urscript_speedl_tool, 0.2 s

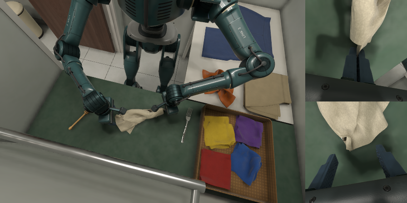R -163 684 178, 11 99 0, 5 -1 -100, 68. L 110 713 229, 0 100 1, -26 -1 97, 2. Base. Camera 1530, 4 93 36, 100 -5 0

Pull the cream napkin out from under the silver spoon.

speedl(in_tool([-0.039, -0.027, 0.059, -0.03, -0.28, 0.35]), a=5) # right
rq_move(159) # right
speedl(in_tool([0.000, 0.000, 0.000, 0.00, 0.00, 0.00]), a=5) # left
rq_move(255) # left
set_base([0.000, 0.000, 0.00])
